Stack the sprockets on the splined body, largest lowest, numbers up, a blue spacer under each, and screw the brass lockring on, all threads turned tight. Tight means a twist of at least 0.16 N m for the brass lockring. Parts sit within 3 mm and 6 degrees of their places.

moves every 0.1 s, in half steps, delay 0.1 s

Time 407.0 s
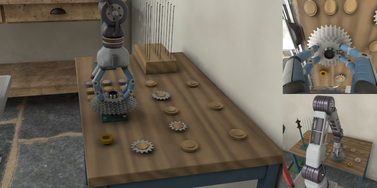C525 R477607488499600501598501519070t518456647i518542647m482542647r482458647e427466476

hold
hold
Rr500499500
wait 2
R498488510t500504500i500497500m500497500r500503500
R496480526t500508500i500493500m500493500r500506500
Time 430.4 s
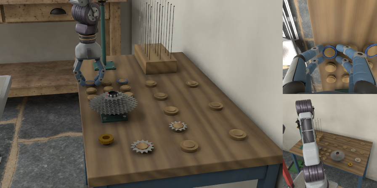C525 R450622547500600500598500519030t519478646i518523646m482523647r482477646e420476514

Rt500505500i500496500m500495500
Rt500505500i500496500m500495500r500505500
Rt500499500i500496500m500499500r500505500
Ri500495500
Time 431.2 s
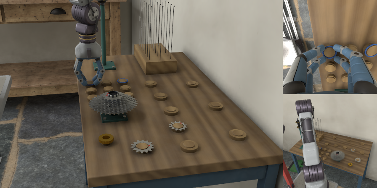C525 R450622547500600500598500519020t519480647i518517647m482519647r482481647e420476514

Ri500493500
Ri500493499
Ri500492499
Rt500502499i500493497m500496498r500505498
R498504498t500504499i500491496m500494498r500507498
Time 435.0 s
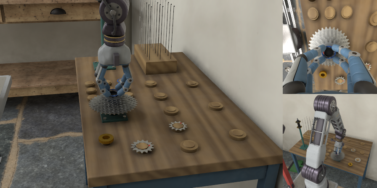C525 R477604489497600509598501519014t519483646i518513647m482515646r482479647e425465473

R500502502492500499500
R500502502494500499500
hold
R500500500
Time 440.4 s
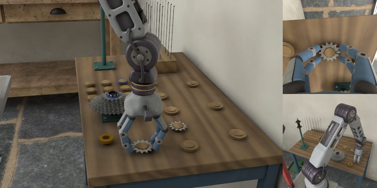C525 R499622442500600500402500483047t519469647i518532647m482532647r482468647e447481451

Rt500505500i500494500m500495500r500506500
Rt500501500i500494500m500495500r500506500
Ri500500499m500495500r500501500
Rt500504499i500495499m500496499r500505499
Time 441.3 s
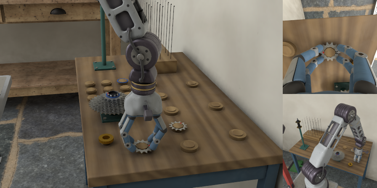C525 R499622442500600500402500483035t519475646i518527646m482526646r482474647e446481451

R500478500500496500500
R497470508500474500500t499504499i500492498m500493498r500509498
R491470517498448500500t499503499i500493499m500494499r500507498
R484472532498420500500
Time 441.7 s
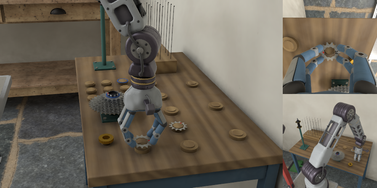C525 R498617444500600500406500466035t519475646i518527646m482526646r482474647e443477453

R478474545498402498500t500504499i500492498r500508498
R472476560498392498500t500505499i500491498m500492498r500509498
R468474568498390498500i500490497m500491497r500510497
R466474571500390498500
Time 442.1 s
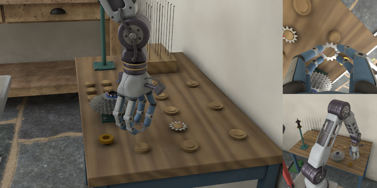C525 R493611455502600499453500412035t519475646i518527647m482526646r482474647e437472460

R464474571501390496500
R464472571501390496500
R466472571500390498500
R466474571502392498500
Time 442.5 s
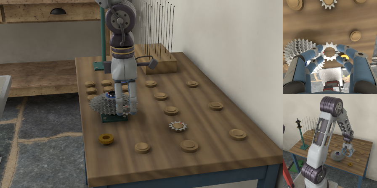C525 R485606470505600501528500404035t519475646i518526646m482525646r482473647e428466467

R466476569504390499500
R469478564504390499500
R472482556504390499500
R478492547504390499500
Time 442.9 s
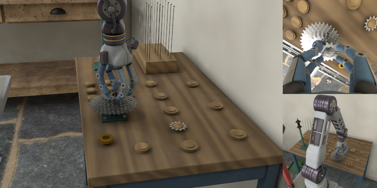C525 R479601483503600506587500451035t519475646i518526646m482525646r482473647e422463471

R484500536504394501500
R490510521504408501500
R497514508502428500500
R500510500502458500500
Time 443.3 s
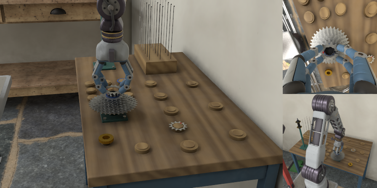C525 R476602488499600509600501508035t519475646i518526646m482525646r482473647e422463473

R500504500
Rt500505499i500492498m500493499r500509498
R500502500500500500500t500504499i500494498m500495499r500507498
hold
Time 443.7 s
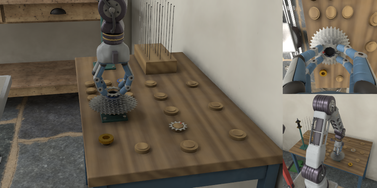C525 R476603488497600509598501521035t519475646i518526646m482526646r482473647e424464473

R500500500
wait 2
R500502498
R501506496502498502500
R502506498
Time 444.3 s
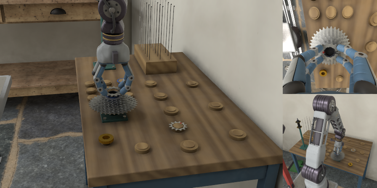C525 R476603488497600509598501521035t519475646i518526646m482526646r482473647e424464473

R502504500
R499502504
R497502504498500500500
R499500504496500499500
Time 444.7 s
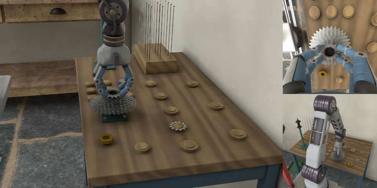C525 R477604488496599510598501521035t519475646i518526646m482526646r482473647e425465473

R501500504492500499500i500493499m500494499r500508498
R502500502490500498500t500505498i500491498m500493498r500510497
R502502502492500499500t500506498m500491498r500511497
hold
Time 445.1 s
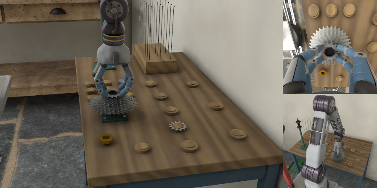C525 R477604488497600504598502521035t519475646i518526646m482526646r482473647e425465475

R500500502498500500500t500505499m500493498r500510498
Rt500506499i500491498m500492498r500511497
hold
hold
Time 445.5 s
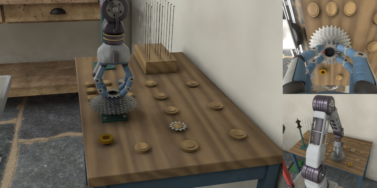C525 R477605488497600503598502521035t519475646i518526646m482526646r482473647e425465475

R500504500498500500500t499505498m500493498r500510497
R500506500m500492498r500511497
R500506500498500500500i500492498m500493499r500509498
Rt500503499i500494498m500495499r500507498
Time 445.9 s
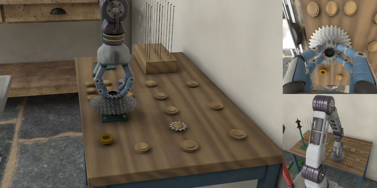C525 R477605488497600502598502521035t519475646i518526646m482526646r482474647e425465476

hold
hold
hold
Rt500502500i500495499m500496499r500506499
Rt500495501i500502500m500503500r500498500
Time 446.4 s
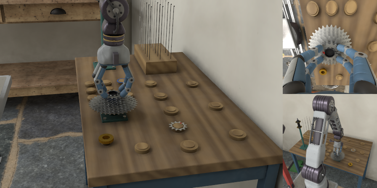C525 R477605488498600501598502521035t519475646i518526646m482526646r482473647e425465476

Rt500488501i500510500m500511500r500490500
Rt500486500i500513500m500514500r500487499
Ri500511500r500489500
Rm500506500
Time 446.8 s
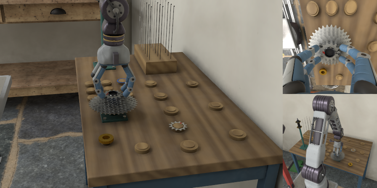C525 R477605488498600501598502521060t519461646i518537646m482537646r482462646e425465476

Rr500498500
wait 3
R500488512t500503500i500497500m500497500r500503500
R502478527t500507500i500493500m500493500r500507500
R504486560498502498500t500510500i500490500m500490500r500510500
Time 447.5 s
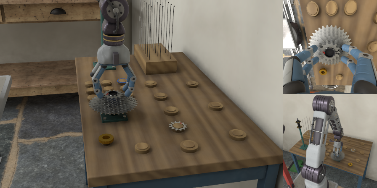C525 R477605489498600501598502521062t519461646i518539646m482539646r482461646e425465476

R505506588t500503500i500496500m500496500r500504500
R505522612t500513498i500481496m500481496r500519496
R507526623t500502500i500498500m500498500r500502500
R507528627t500502501i500499501m500499501r500501501
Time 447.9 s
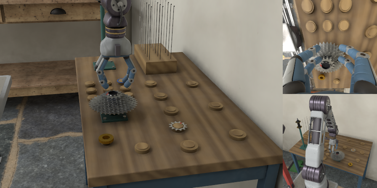C525 R477605505499600500598501520042t519470646i518529646m482529646r482471646e425467484

R507528627500500498500i500504502
R507528627500502498500
R507528625
R507526613
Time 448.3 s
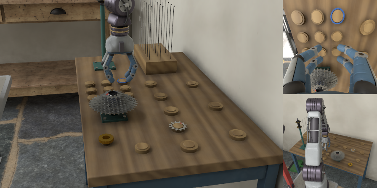C525 R479610531499600500598501520039t519472647i518528647m482528647r482472647e430474500

R504524594
R503522565
R502518539500502498500
R501510516
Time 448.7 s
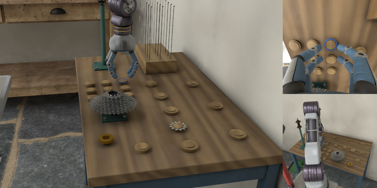C525 R480616552499600500598501519039t519472647i518528647m482528647r482472647e433483513

hold
R500502500
hold
hold
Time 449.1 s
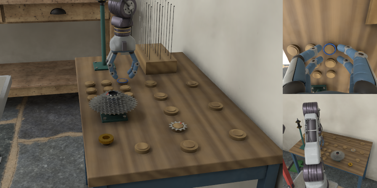C525 R480617553500600500598500519039t519472647i518528647m482528647r482472647e433483513

hold
R500510500
R500520500
R500526500
R500520500
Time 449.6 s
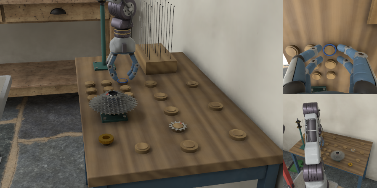C525 R480619553500600500598500519039t519472647i518528647m482528647r482472647e433484514

R500512500
hold
hold
hold
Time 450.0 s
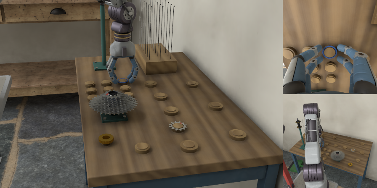C525 R480622553500600500598500519039t519472647i518528647m482528647r482472647e434486515

hold
Rt500504500i500496500m500496500r500504500
Rt500506500i500495500m500495500r500506500
Rt500506500i500495500m500495500
Rt500506500i500495500m500495500r500506500
Rt500506500i500495500m500495500r500506500
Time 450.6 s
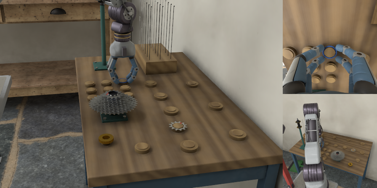C525 R480622553500600500598500519027t519479647i518522647m482522647r482478647e434486515

Rt500506500i500495500m500495500r500506500
Rt500501500i500498500m500495500r500506500
Ri500500499m500495500r500503500
Rt500505498i500494498m500495498r500506498
Rt500507498i500493498m500495498
